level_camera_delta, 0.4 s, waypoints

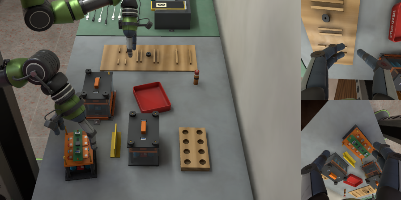R -214 831 730, 0 100 0, -86 0 51, 106, tips 0 -62 146, 12 61 146, -12 61 147. L -81 910 1252, -1 100 0, -4 0 -100, 29, tips 0 23 145, 12 -23 146, -12 -23 146. Base. Camera 1004, 0 69 73, 100 0 0

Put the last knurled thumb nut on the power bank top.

R500500500500500500501t500500500i500500501m500500500 L566529572500488499499t500499500i500500500m500500500 B500500500
